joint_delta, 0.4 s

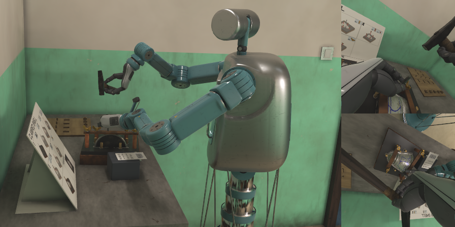R joints 74 22 -52 96 51 -84 -115, 620 -81 1148, 95 13 -28, -31 39 -87, 11, tips 13 38 123, 19 63 125, 4 64 126. L joints 57 29 -75 98 -4 -42 147, 584 -10 1005, 37 -85 -37, -91 -42 6, 2, tips 16 -39 124, 23 -56 126, 4 -57 126. Torso joints 355. Base. Camera 41 1708 1535, 15 -95 -26, -98 -17 6

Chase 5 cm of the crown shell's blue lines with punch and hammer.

R510514482503517513409489t501527487i500483494m501487495 L499501500500500500500498t502479491i498514495m501508496
